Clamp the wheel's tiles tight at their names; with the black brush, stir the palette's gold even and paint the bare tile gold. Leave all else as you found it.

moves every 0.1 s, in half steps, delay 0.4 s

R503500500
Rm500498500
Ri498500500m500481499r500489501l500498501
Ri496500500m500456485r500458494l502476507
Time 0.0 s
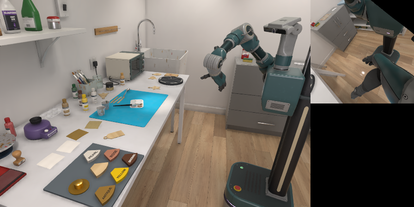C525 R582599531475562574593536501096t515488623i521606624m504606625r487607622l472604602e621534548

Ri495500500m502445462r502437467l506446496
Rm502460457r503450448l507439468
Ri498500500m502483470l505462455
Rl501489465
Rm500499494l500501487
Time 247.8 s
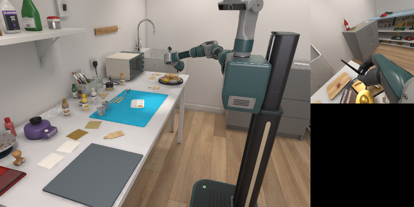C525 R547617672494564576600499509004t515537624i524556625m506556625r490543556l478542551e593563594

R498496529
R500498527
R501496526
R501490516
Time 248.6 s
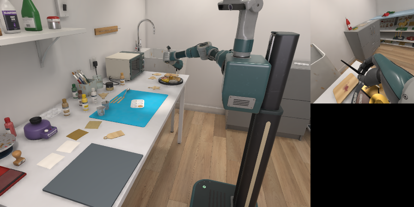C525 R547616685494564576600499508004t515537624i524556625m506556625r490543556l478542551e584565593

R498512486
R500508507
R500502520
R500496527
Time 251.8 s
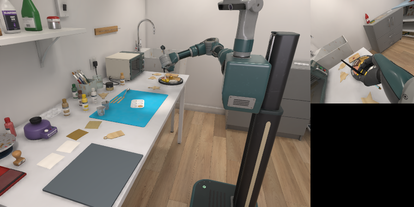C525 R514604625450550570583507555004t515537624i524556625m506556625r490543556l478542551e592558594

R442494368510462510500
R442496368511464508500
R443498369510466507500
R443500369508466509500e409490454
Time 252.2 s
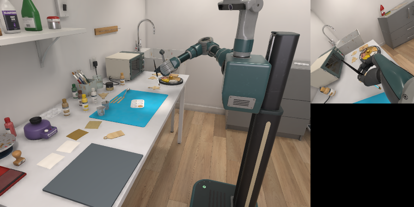C525 R500603597428541557564506576004t515537624i524556625m506556625r490543556l478542551e581556591

R445504371508468509500e403476442
R447514375510470507500e398474426
R451528383508474506500e405488423
R459532401506480505500e420494427
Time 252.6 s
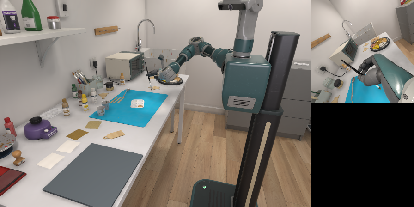C525 R487603568414533539543504590004t515537624i524556625m506556625r490543556l478542551e562556584

R470530427503486502500e440498437
R484518458502492501500
R496506485500496500500
R501498498
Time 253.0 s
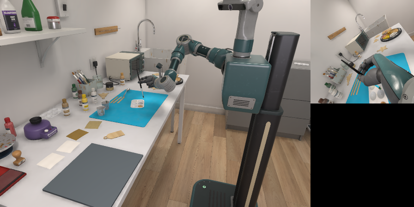C525 R476608543407526524525500597004t515537624i524556625m506556625r490543556l478542551e542552567

hold
hold
hold
hold
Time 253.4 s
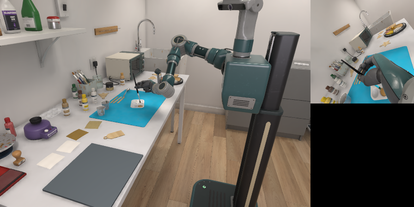C525 R474610538406526520521500598004t515537624i524556625m506556625r490543556l478542551e538552563

hold
R500500500
hold
hold
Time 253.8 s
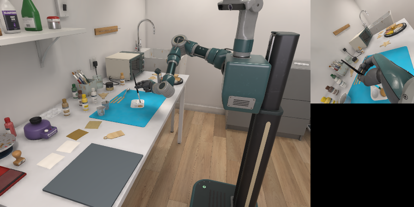C525 R474610538406526520521500598004t515537624i524556625m506556625r490543556l478542551e538552563

hold
R500514497
R498526496
R498528496
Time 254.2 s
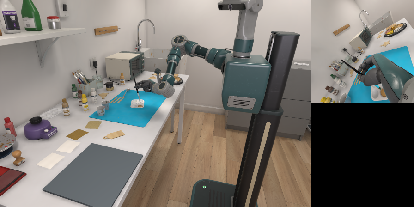C525 R474610539406526520521500598004t515537624i524556625m506556625r490543556l478542551e538552563

R500520497
R501514498
R500510497
R501506498
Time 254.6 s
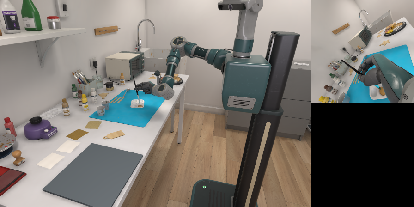C525 R473614538406526520521500598004t515537624i524556625m506556625r490543556l478542551e537555562

R504502498
R505498496
R502496494
R501494496
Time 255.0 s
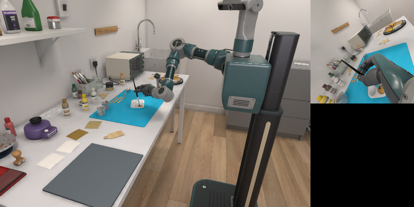C525 R473617538406526520521500598004t515537624i524556625m506556625r490543556l478542551e536557562

R500490500
R500484500
R503474500
R505454504500502500500
